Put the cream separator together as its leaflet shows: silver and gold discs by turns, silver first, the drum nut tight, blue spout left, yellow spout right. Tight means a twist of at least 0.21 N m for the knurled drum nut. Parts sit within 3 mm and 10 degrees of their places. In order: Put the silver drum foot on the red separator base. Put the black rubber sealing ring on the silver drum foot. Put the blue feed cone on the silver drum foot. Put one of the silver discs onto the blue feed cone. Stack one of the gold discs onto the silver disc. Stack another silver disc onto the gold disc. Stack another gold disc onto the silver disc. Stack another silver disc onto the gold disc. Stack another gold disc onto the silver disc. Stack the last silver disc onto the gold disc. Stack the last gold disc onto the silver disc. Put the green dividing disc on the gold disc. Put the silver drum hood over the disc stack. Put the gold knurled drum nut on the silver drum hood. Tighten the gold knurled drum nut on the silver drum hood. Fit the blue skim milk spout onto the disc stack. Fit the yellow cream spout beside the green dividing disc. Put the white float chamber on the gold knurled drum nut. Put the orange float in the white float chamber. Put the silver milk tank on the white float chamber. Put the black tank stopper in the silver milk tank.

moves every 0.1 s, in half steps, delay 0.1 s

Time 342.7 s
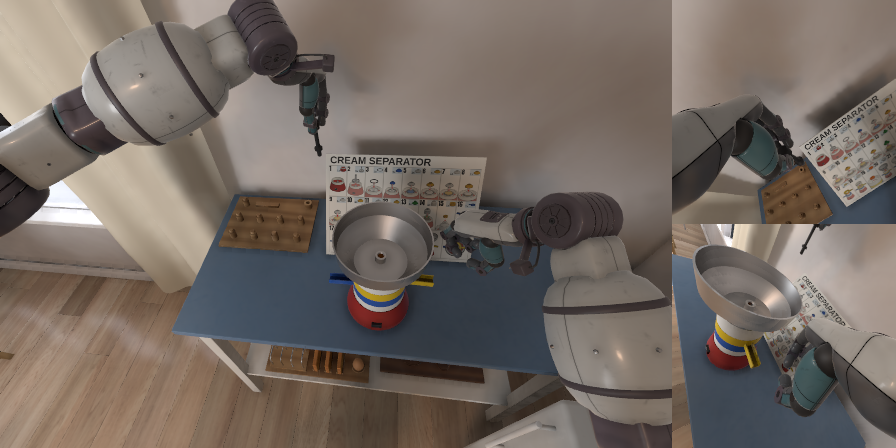C550 R555648348500600500443500582004t524541633i527576635m509554592e579639226 L481600405501600502475502403012t522460653i534430654m509427654e371568330

L552504404499506502500e517508502
L552502404497506500500e520506501
L552502404497506500500e526504501
L553504403497506500500e530506502
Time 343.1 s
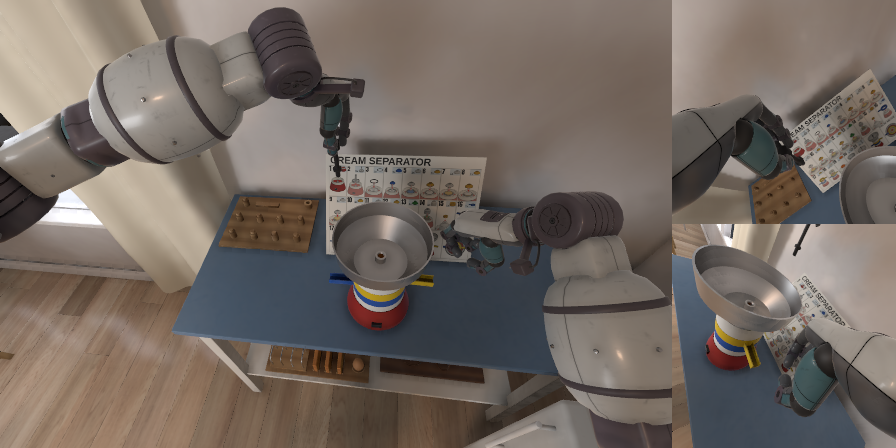C550 R555648348500600500443500582004t524541633i527576635m509554592e579639226 L492600385501600502471502404012t522460653i534430654m509427654e374569331

L553502406499506502500e536504502
L552504407499506502500e538504502
L552510407497506500500t502489497m499505498e541508501
L545534415497504500500e538522499
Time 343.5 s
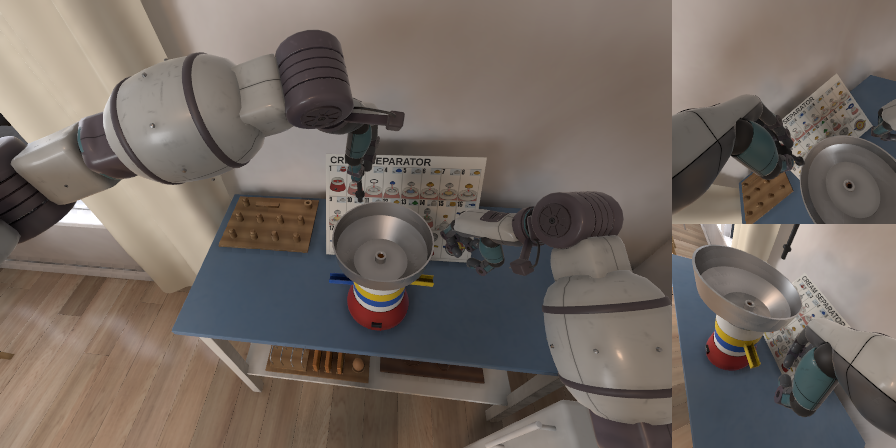C550 R555648348500600500443500582004t524541633i527576635m509554592e579639226 L502600367500600502468502405012t522460653i534430654m509427654e380570331

L539558428500504500500e531534495
L527578454e518542492
L513584476e507546492
L504570493497500500500e498540493
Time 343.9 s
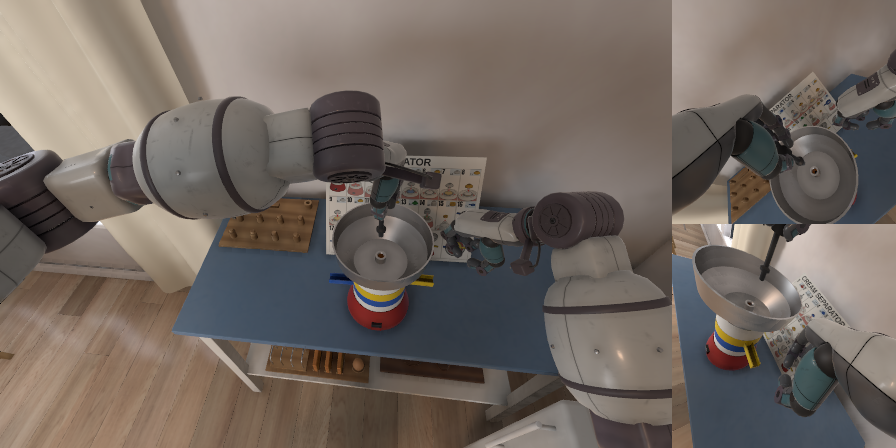C550 R555648348500600500443500582004t524541633i527576635m509554592e579639226 L511611352500600502465502406012t522460653i534430654m509427654e386577330

L500548500
L500522500
hold
hold
